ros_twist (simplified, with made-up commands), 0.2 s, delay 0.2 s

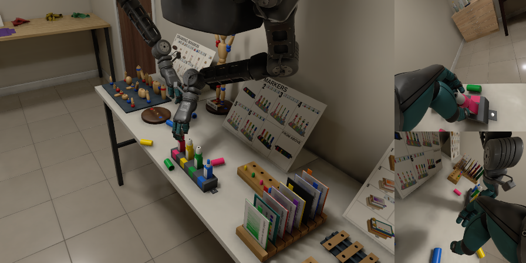R -80 -271 961, 0 0 -100, 26 96 0, 40, tips 15 19 124, 24 74 125, 6 75 125, -10 40 66. L 46 -79 917, 0 0 -100, -90 -44 0, 33, tips 15 -23 124, 23 -71 125, 6 -71 125, -10 -40 66. Base. Camera 683 705 1585, -57 -62 -54, -74 67 1

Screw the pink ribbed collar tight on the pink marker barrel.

right_twist: {linear: {x: 0.000, y: 0.000, z: 0.000}, angular: {x: 0.00, y: 0.00, z: 0.00}}
right_gripper: {position: 0.041}
right_thumb: {thumb_x: 0.000, thumb_y: 0.000, thumb_z: 0.000}
right_index: {index_x: 0.000, index_y: 0.000, index_z: 0.000}
right_middle: {middle_x: 0.000, middle_y: 0.000, middle_z: 0.000}
right_ring: {ring_x: 0.000, ring_y: 0.000, ring_z: 0.000}
left_twist: {linear: {x: -0.001, y: -0.001, z: 0.002}, angular: {x: 0.00, y: 0.00, z: -0.03}}
left_gripper: {position: 0.020}
left_thumb: {thumb_x: 0.001, thumb_y: -0.011, thumb_z: 0.000}
left_index: {index_x: 0.000, index_y: 0.017, index_z: 0.000}
left_middle: {middle_x: 0.000, middle_y: 0.021, middle_z: 0.000}
left_ring: {ring_x: 0.000, ring_y: 0.000, ring_z: 0.000}
cmd_vel: {linear: {x: 0.000, y: 0.000}, angular: {z: 0.00}}
